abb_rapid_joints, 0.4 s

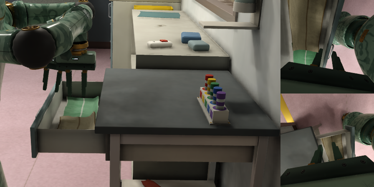R joints 115 39 -88 123 -119 112 138, 451 -130 864, 0 0 -100, -100 0 0, 30. L joints 111 27 -95 133 -113 101 -16, 336 74 810, -16 1 -99, -99 0 16, 30. Torso joints 152. Base. Camera 593 -1313 1258, 4 95 -32, 100 -3 3
T_ROB_R: MoveAbsJ [115.1,38.6,-88.4,122.6,-118.9,112.2,137.6], vmax, fine, tool0;
T_ROB_R: g_MoveTo 30.2;
T_ROB_L: MoveAbsJ [110.8,26.6,-94.9,133.5,-113.1,100.8,-15.5], vmax, fine, tool0;
T_ROB_L: g_MoveTo 30.2;
Set_torso [152.2];
Set_base [0.0,0.0,0.0];

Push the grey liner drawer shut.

T_ROB_R: MoveAbsJ [118.5,44.9,-88.8,121.7,-117.1,114.3,129.5], vmax, fine, tool0;
T_ROB_L: MoveAbsJ [102.0,17.7,-97.3,135.3,-116.8,97.6,-3.2], vmax, fine, tool0;
